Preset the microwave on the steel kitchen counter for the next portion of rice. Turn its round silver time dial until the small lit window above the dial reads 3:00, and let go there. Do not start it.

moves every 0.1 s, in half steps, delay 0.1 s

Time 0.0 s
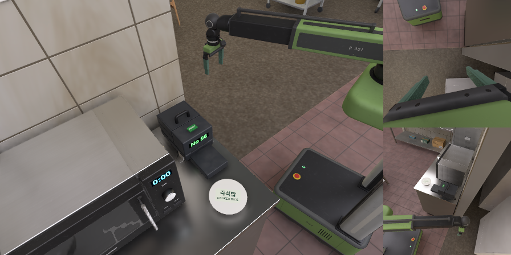C548 R514692534500600500432500427110e536625521

hold
R503500499
R506500496503498499500
R516500490504496497500
R526500484506494496497
R537498474509490495500
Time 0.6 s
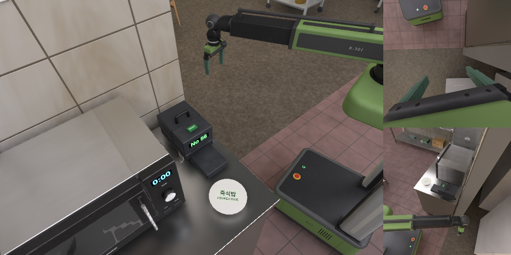C548 R516693533501600501433501426107e537625520

R546498465512488493500
R551496451515482492500
R555494442519480489495
R556492432521474488500
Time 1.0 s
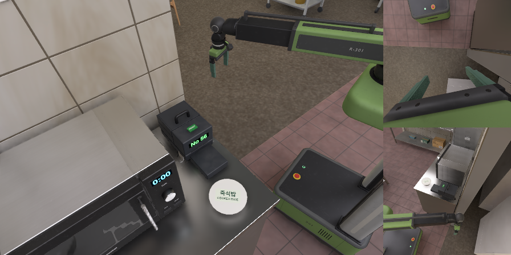C548 R523692526504600509439509421102e542625511

R555488420524470487500
R550486411527466486500
R546482402529464487495
R539478397529460485500
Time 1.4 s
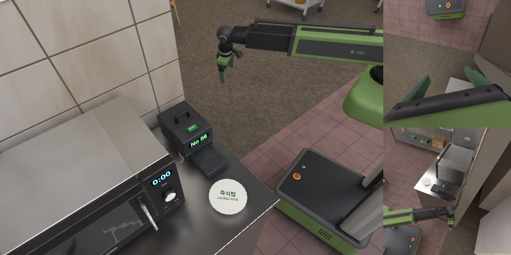C548 R532690513508597524455525414097e549625491

R532474393531458486497
R524470392531456486500
R516466390532456489497
R511462387531454491500
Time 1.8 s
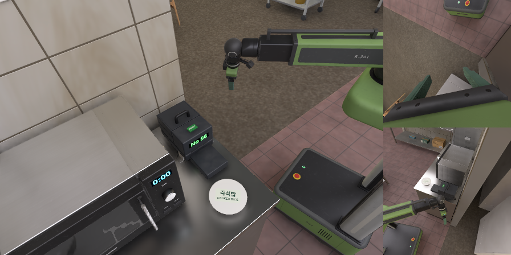C548 R537686495507590543479544412091e556625465

R505460385533454492497
R497458383533454492500
R492456380532454493497
R485454379531456495500
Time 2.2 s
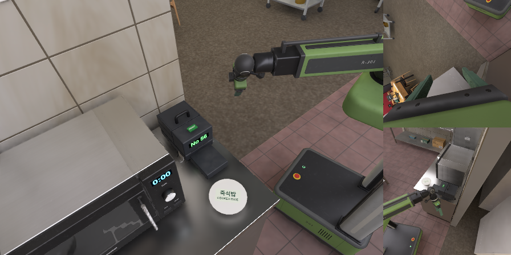C548 R538679476497580560504560420085e564625439

R483452376531456495500
R478450371530456497500
R476448368530456497495
R473448364530458499500
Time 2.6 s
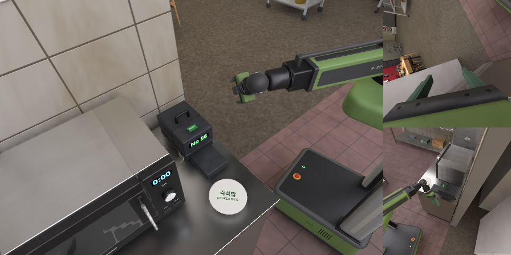C548 R535671455482568571525573437080e570626416

R469448363530458499497
R467448359529460501500
R466446356528462502497
R466446352528464502500
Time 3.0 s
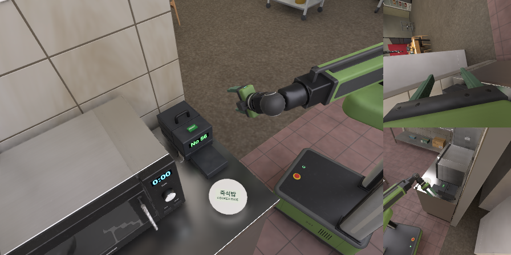C548 R529662431465555576538582458074e575626394

R465448349528466502497
R463448348527466504500
R460448349525468503500
R458450348524472505500
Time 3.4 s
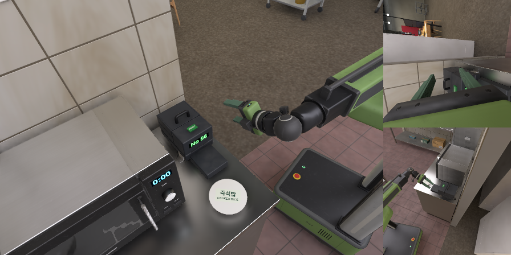C548 R523654406449542575543588480071e578626372

R457450347524474505495
R454452348524476505500
R450452351526478506500
R446454356524480505500
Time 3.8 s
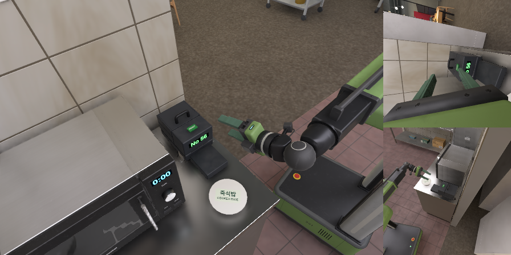C548 R516646381437530572543590499066e577625351

R441454360524484505500
R436454366522486504500
R431454373522488504500
R427458384520490505500
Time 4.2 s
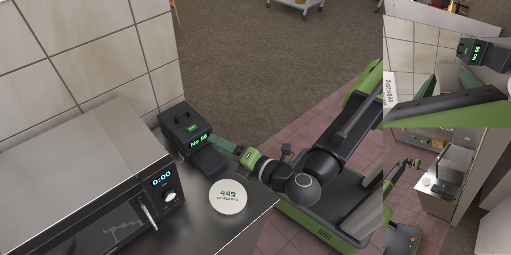C548 R506638357430519569540591515066e571626331

R425460394520492505500
R425462408518496504500
R423464420518498504500
R426466433516498503500
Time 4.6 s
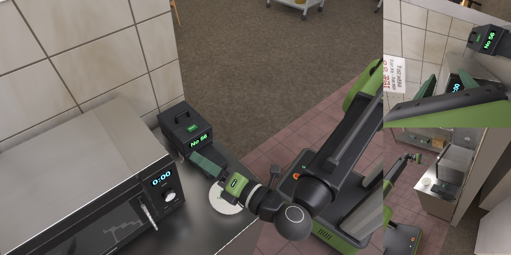C548 R494632340428509569537589527066e561626314

R430470443513498504500
R439474457512500503500
R448478466510500503500
R460484476
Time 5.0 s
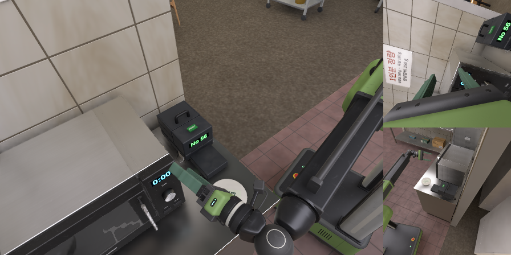C548 R482627330428502569535587534066e549626303

R472488484504500502500
R482492491502500501500
R491496496
hold
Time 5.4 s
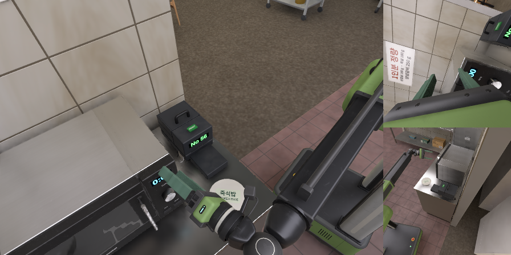C548 R477626328428500569534587536066e543626299

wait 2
R500502500
R500510500e500510500
R500524500e500524500
R500540500e500540500
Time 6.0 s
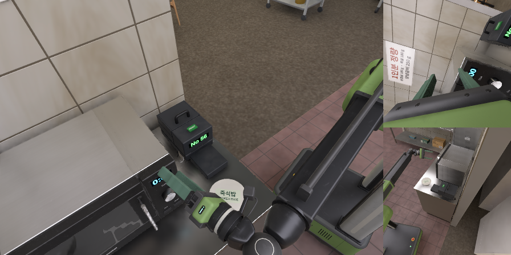C548 R477626328428500569535587536066e543626299

R500554500e500550500
R500564500e500556500
R500568500e500558500
R500568500e500558500
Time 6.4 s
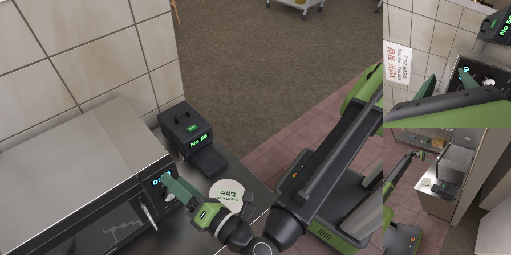C548 R477634328428501569535587536066e543633299

R500564500e500558500
R500564500e500558500
R500562500e500558500
R499562502e500558500
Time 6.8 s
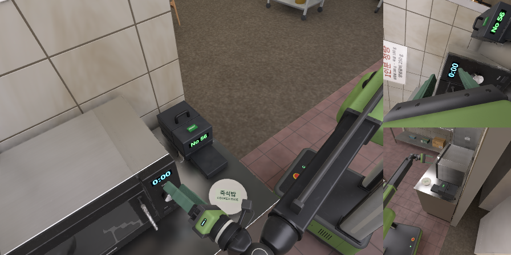C548 R477644328428502569535587535066e543643299

R499562502e500558500
R499562502e500558500
R500562500e500558500
R500564500e500558500
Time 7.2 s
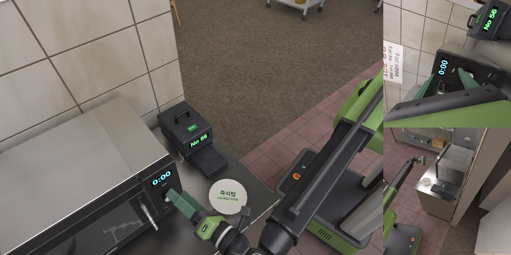C548 R477654328428502569535587535066e543653299

R500564500e500558500
R500562500e500558500
R500560500e500558500
R500552500e500558500
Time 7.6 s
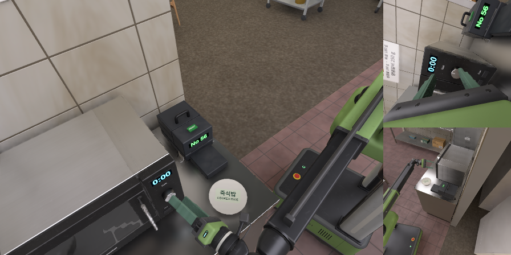C548 R477665328428502569536587535066e543663299

R500540500e500550500
R500526500e500532500
hold
hold
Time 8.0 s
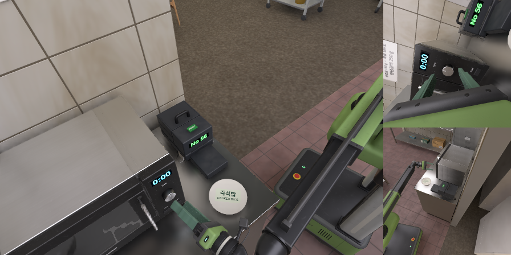C548 R477672327428500569535587536066e543672299

hold
R492500507
R484500514
R472500526
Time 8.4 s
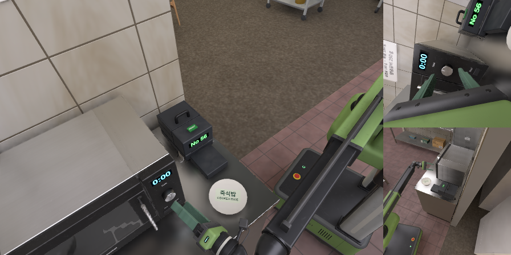C548 R477672328428500569535587536066e543672299

R465500532500498500493
R463500535
R465500534500498500488
R472500526
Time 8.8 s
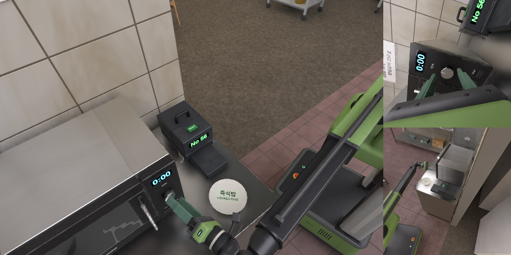C548 R472672332427500569534587536059e539672303

R480500519
hold
hold
hold
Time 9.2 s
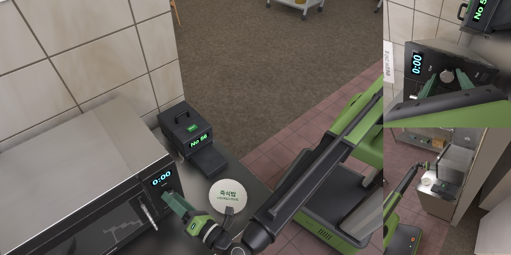C548 R468672336427500569534587536053e535672307

R500500500500500500460
R499500502500500500460
R500500500500500500460
R500500500500500500490
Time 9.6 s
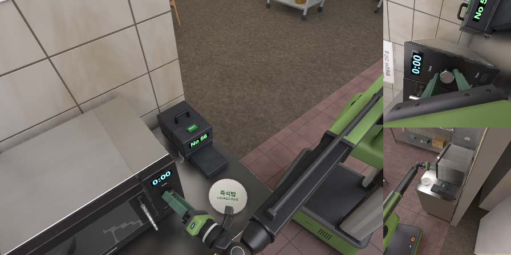C548 R468672336427500568534587536041e535672307

R500500500496500505490
R500500500488500512490
R500500500472500526500
R500500500455500542500
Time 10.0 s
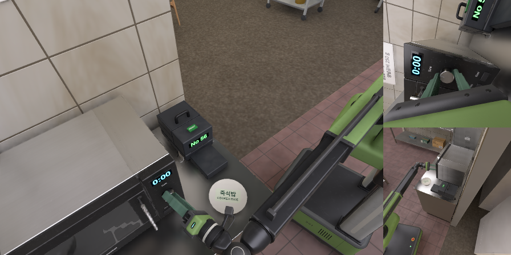C548 R468672336427500568531589533041e536672307

R499500502436500558500
R500500500425500568500
R500500500418500576500
R500500500416500577500
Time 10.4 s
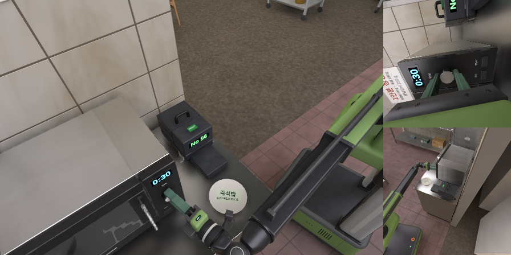C548 R468672336427500569500600500040e535672307

R503500499415498579500
R503500499415498579500
R503500499415496579500
R504500497415494579500
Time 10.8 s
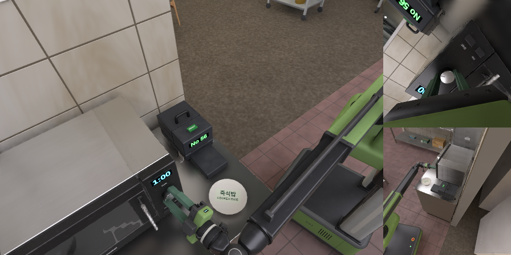C548 R468672337429499571456579458041e534672306

R504500497413492578500
R504500497413492578500
R504500497415492579500
R504500495415492579500
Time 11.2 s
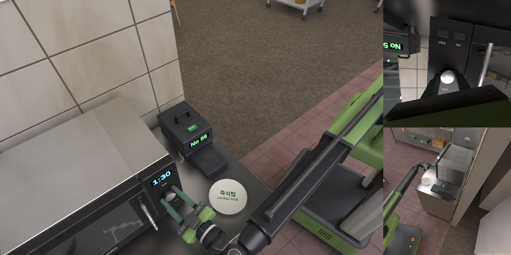C548 R467672337429499571431526432042e534672306

R504500495418492576500
R504500495422492573500
R504500495427494567500
R504500495432494562500
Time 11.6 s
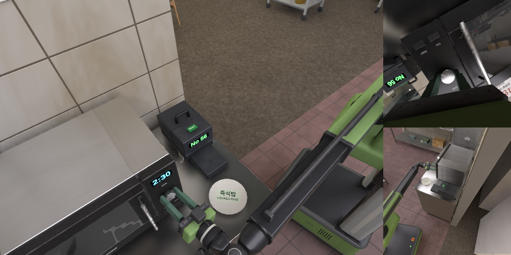C548 R467672337429500570434464433042e534672306

R504500497442496554500
R504500497453496546500
R504500497464498533500
R504498497475498523500
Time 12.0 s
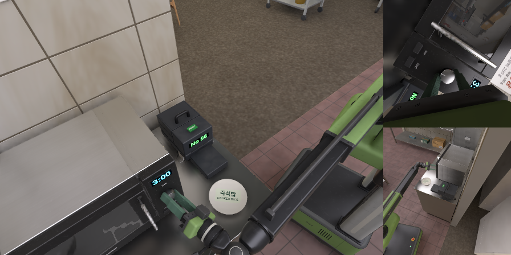C548 R467673337427500569453427450042e535672307

R504498497484500514500
hold
hold
hold
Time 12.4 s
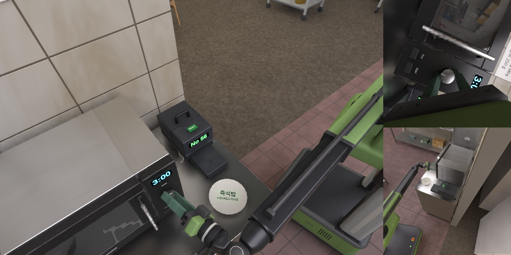C548 R467673337427500569459419457041e535672307

hold
R504498497500500500524
hold
hold
hold
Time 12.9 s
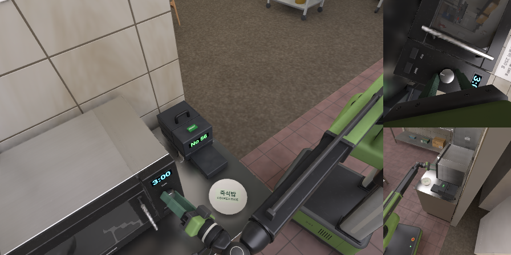C548 R468672336427500569460419457057e535672307

hold
hold
R506502496
R516502486
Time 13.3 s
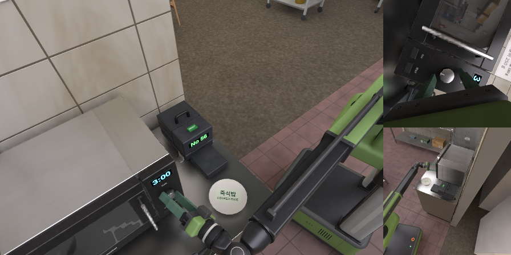C548 R468672336427500569460419457065e535672307

R535500466
R555500447
R572500430
R582500424
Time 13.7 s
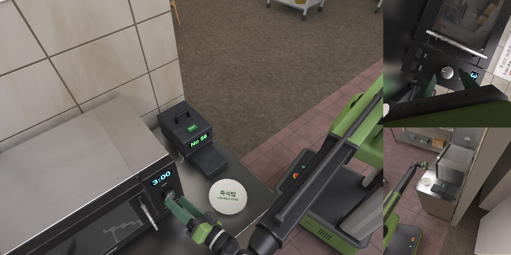C548 R474672330427500569459419457065e539672303

R576500430
R560500445
R540500464
R520500483
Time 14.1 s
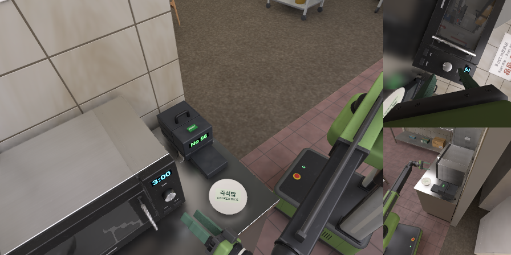C548 R486672319427500568459419457065e551672293

hold
hold
hold
hold
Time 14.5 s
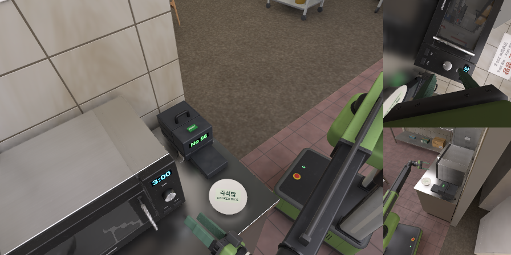C548 R488672317427500569459419457065e553672290

R500500500
hold
hold
hold
